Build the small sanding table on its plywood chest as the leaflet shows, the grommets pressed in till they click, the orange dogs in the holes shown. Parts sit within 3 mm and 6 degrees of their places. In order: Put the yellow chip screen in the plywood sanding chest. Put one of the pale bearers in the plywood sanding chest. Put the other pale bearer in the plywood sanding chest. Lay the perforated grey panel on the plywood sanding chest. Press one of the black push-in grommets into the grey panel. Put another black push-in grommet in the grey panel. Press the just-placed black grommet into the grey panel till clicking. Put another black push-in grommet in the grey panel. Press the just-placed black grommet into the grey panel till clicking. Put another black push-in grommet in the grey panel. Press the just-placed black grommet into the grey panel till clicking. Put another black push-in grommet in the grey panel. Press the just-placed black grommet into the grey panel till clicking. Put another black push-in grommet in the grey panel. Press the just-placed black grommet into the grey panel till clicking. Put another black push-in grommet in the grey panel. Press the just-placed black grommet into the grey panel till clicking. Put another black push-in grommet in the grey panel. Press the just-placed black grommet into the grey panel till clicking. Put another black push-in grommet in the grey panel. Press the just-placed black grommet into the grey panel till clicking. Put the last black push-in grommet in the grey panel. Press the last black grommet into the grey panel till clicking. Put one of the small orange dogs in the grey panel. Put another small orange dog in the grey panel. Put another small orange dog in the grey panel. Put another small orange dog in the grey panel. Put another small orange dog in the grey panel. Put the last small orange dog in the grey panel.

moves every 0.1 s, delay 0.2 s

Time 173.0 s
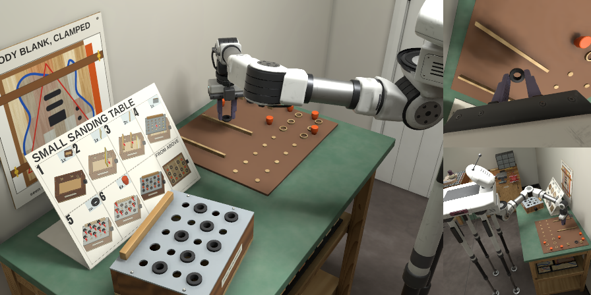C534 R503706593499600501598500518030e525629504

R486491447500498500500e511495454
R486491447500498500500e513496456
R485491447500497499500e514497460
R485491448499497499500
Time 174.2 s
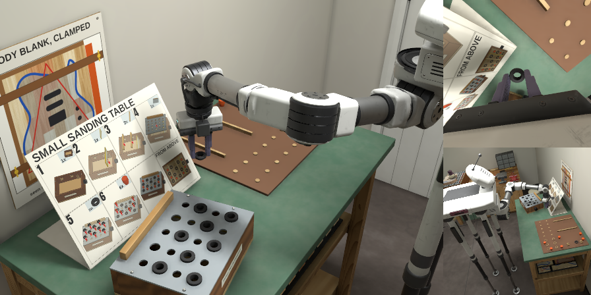C534 R484693523500600501596500529030e546622457

R485492448500498500500
R485494448499497500500
R485496447499497500500
R485497447500498500500
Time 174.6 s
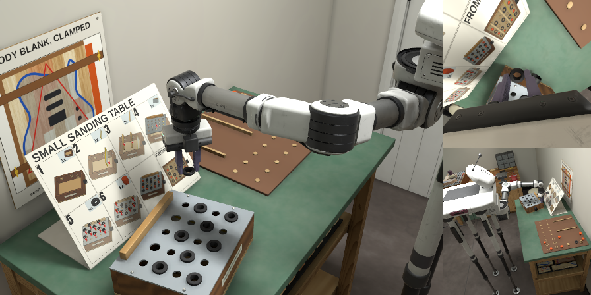C534 R477690500500600501595500533030e553623450

R485498447500498500500
R485499447499497500500
R484501448499497500500
R484502449500498500500
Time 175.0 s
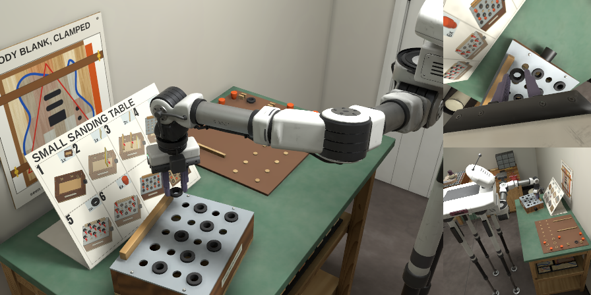C534 R472689480500600501594500535030e556624447

R486504452500498500500
R488507457500498501500
R492512471
R495515485499499500500
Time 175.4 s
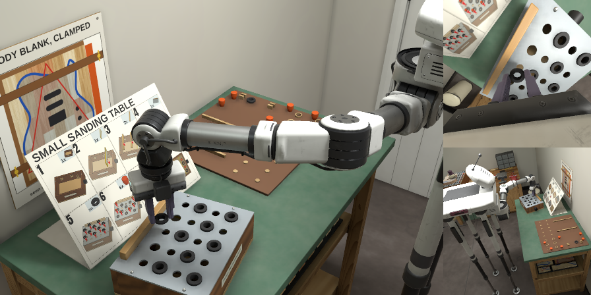C534 R465690458500600501592499539030e555628447

R498512495
R499508499
R500504499
hold
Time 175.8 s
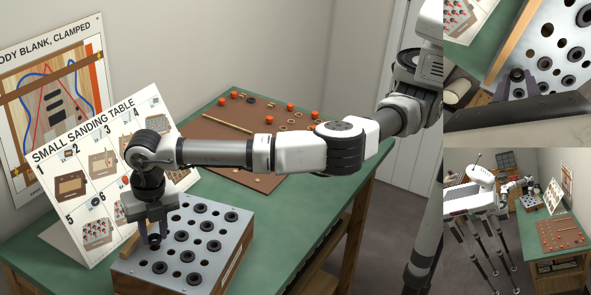C534 R463696452500600500592500540030e554631447

hold
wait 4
R500502500
R500504500
R500505500
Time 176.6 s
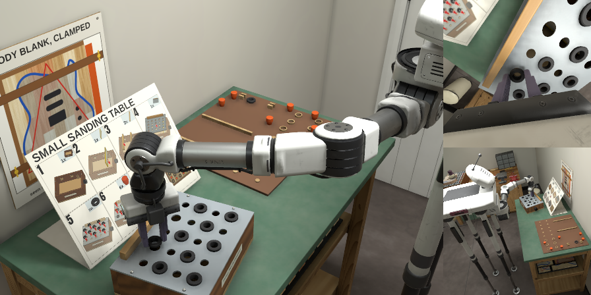C534 R463696452500600500592500540030e554632447

R500505500
R500505500
R500505500
hold
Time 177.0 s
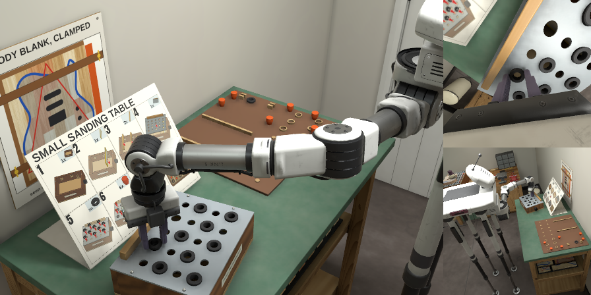C534 R463698452500600500592500540030e554633447

R500501500
hold
hold
R500501500500500500510
R500501500500500500507
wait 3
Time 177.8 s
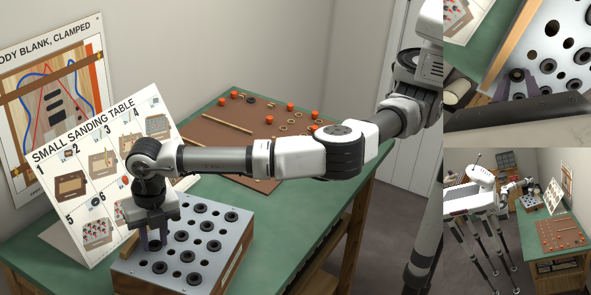C534 R463699452500600500592500540030e554633447

hold
R500498500
R500494500
R500494500500500500482
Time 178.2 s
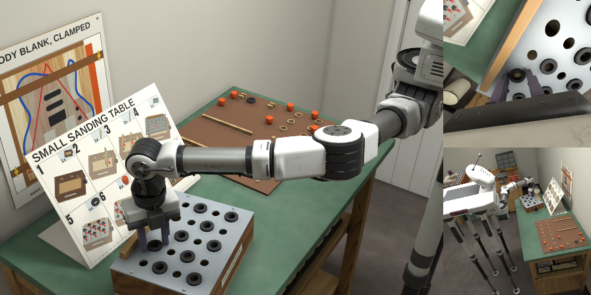C534 R463700452500600500592500540037e554633447

hold
hold
hold
R500502500
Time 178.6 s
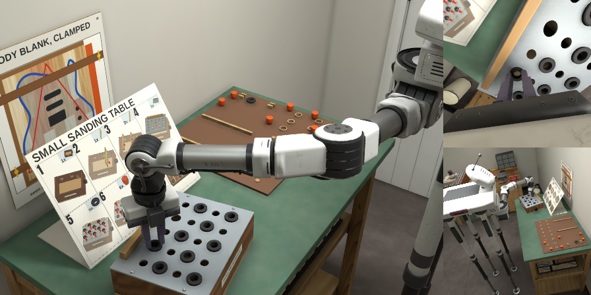C534 R463698452500600500592500540019e554632447

R500506500
R500509500
R500512500
R500514500
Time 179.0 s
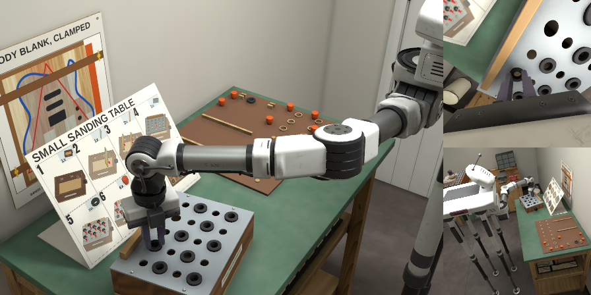C534 R463699452500600500592500540019e554633447

hold
R500509500
R500501500
R500497500
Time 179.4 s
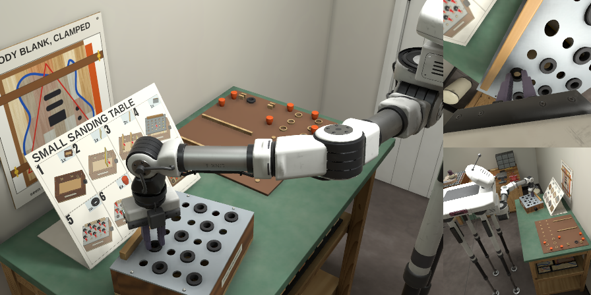C534 R463699452500600500592500540019e553633447

R500496500
hold
hold
hold
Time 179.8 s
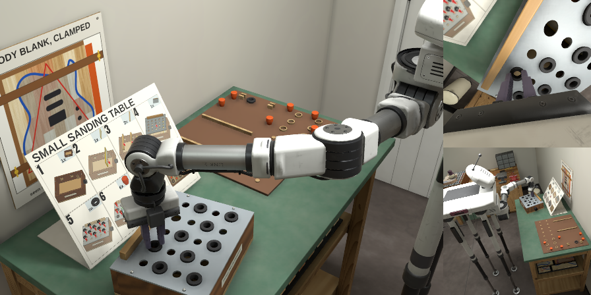C534 R464698452500600500592500540019e554632447

R500494500
R501487502500500500524
R502484507
R505486516
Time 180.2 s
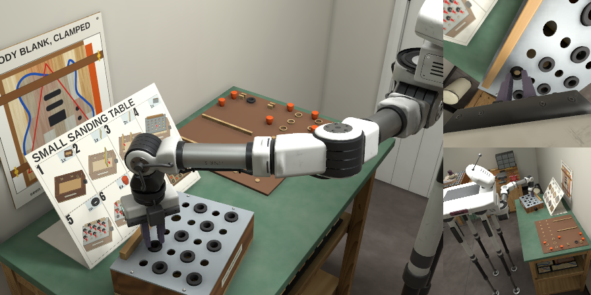C534 R464694453500600500592500540019e554631447

R509492529
R513497540
R516500548
R517500551
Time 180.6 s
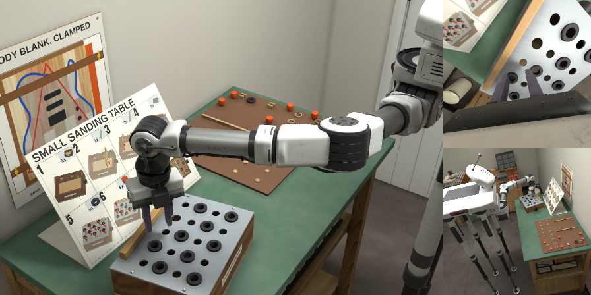C534 R468691466500600500592500540043e556627446

R516500552
R516500552
R517501552
R517501552
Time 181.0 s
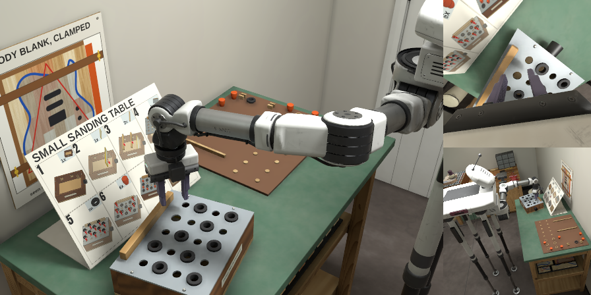C534 R474691486500600500592500540043e556624447

R517502552
R516503552
R516505551
R516506551
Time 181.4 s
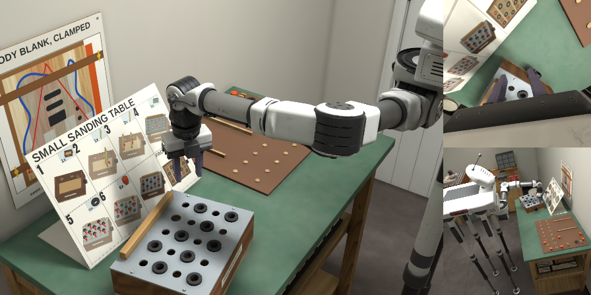C534 R481692508500600500592500540043e551622452

R517507552
R517507552
R517506551
R516506551
